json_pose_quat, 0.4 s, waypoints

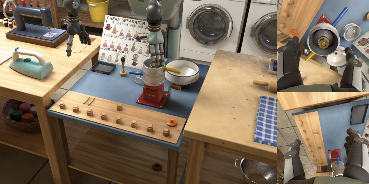R 516 -260 277, 0 0 -100, -100 8 0, 126, tips 0 -74 145, 23 72 147, 0 72 147, -23 72 147. L 441 134 260, 1 2 -100, -83 -56 -2, 126, tips 0 74 145, 23 -72 147, 0 -72 146, -23 -72 147. Base. Camera 1735 573 1010, -76 -31 -58, -37 93 -1
{"right": {"position": [0.516, -0.260, 0.277], "rotation": [0.001, 0.677, -0.736, 0.001], "gripper": 0.126, "thumb": [0.000, -0.074, 0.145], "index": [0.023, 0.072, 0.147], "middle": [0.000, 0.072, 0.147], "ring": [-0.023, 0.072, 0.147]}, "left": {"position": [0.441, 0.134, 0.260], "rotation": [0.011, -0.883, 0.469, 0.002], "gripper": 0.126, "thumb": [0.000, 0.074, 0.145], "index": [0.023, -0.072, 0.147], "middle": [0.000, -0.072, 0.146], "ring": [-0.023, -0.072, 0.147]}, "base": [0.000, 0.000, 0.000]}

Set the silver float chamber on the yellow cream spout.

{"right": {"position": [0.516, -0.259, 0.377], "rotation": [0.001, 0.677, -0.736, 0.000], "index": [0.023, 0.071, 0.147]}, "left": {"position": [0.441, 0.134, 0.360], "index": [0.023, -0.071, 0.147]}}
